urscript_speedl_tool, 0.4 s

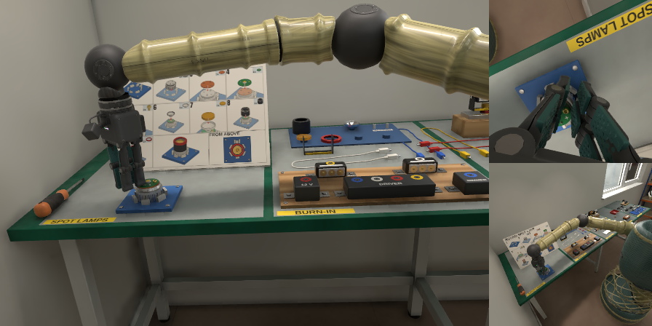R -265 303 752, 0 100 0, -72 0 69, 14. Base. Camera 367, -3 35 93, 100 7 0

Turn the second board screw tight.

speedl(in_tool([-0.003, 0.001, -0.002, 0.00, 0.00, 0.00]), a=5)
rq_move(223)
set_base([0.000, 0.000, 0.000])
